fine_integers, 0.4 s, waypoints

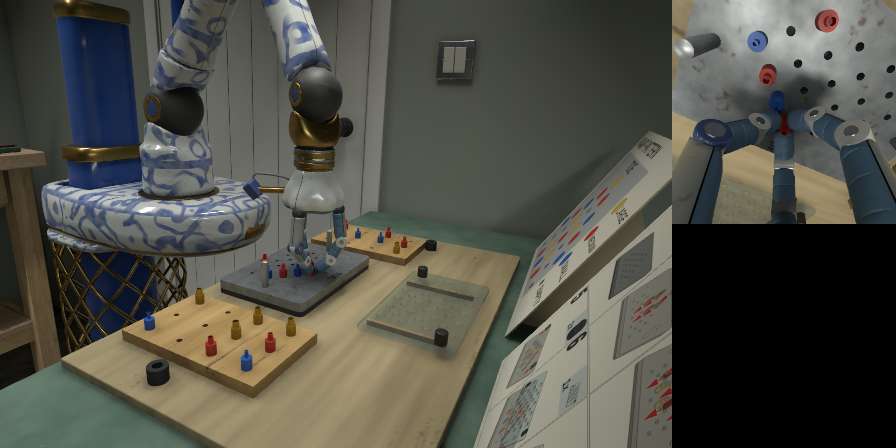R 438 -88 51, 0 0 -100, 1 100 0, 8, tips 0 -11 146, 10 6 146, -11 6 146. Base. Camera 764 -625 301, -45 85 -28, 88 48 3
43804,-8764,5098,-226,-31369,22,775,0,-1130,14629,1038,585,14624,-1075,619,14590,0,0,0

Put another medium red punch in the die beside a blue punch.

43799,-8751,5001,-227,-31364,12,1462,0,-1584,14640,1247,730,14643,-1332,743,14596,14,-20,5
